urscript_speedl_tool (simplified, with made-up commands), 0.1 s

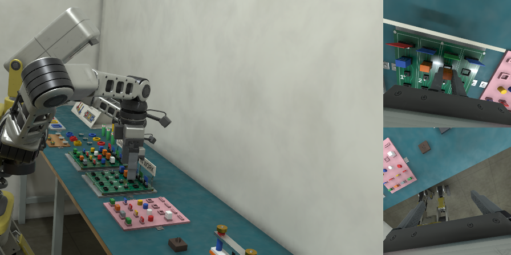R -117 412 1172, 0 100 0, 26 0 -97, 110. L -159 642 1748, 0 100 0, 48 0 -88, 20. Base. Camera 695, 3 24 97, 99 -12 0

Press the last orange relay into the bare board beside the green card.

right: speedl(in_tool([0.000, 0.000, 0.000, 0.00, 0.00, 0.00]), a=5)
right: rq_move(0)
left: speedl(in_tool([0.000, 0.000, 0.020, 0.00, 0.00, 0.00]), a=5)
left: rq_move(255)
set_base([0.000, 0.000, 0.00])
